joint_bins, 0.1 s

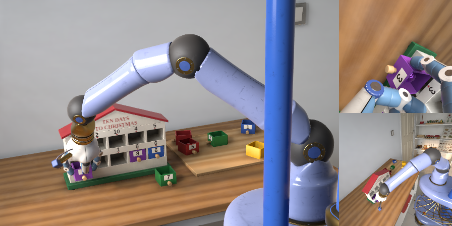R joints -71 45 -20 81 -13 42 66, 467 462 77, 46 0 -89, 89 1 46, 49, tips 0 29 102, 31 15 148, -31 15 148. Torso joints 475. Base. Camera -856 625 683, 90 -29 -32, -32 -95 -5

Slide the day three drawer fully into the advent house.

131 130 129 124 129 129 126 61 128 128 128 128 128 128 128 128 128 128 128 128 128
